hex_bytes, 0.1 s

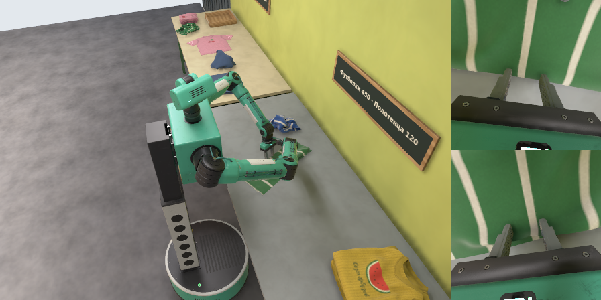R 281 1477 1430, -8 99 9, 74 0 67, 46. L 198 1472 1526, 10 99 -10, -74 1 -67, 47. Base. Camera 2297, -4 68 74, 100 6 0

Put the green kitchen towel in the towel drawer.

8008008158008008009507FD7FF80F800800800939800800800
